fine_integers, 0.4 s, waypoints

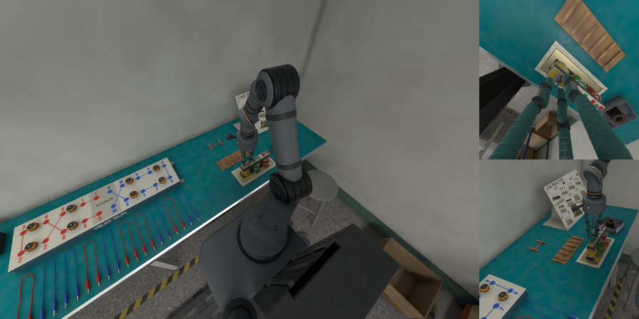R 411 -208 138, 1 -1 -100, 99 -13 1, 27. Camera 1 126 828, 50 -35 -79, -58 -82 0
41122,-20837,13837,23506,20708,-6,2746

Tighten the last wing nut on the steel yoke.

41168,-20849,14497,23478,20752,88,2749
